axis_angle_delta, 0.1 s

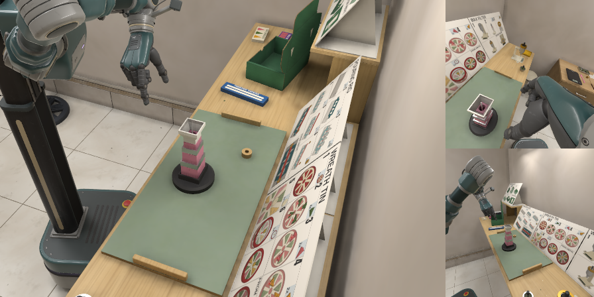R 370 -203 300, 31 -12 -94, -33 -94 1, 60, tips 15 -4 124, 14 98 126, 7 44 74, -10 40 66, -22 39 59. Base. Camera 543 -1042 891, 0 73 -68, 100 3 3

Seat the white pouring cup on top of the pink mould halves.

done
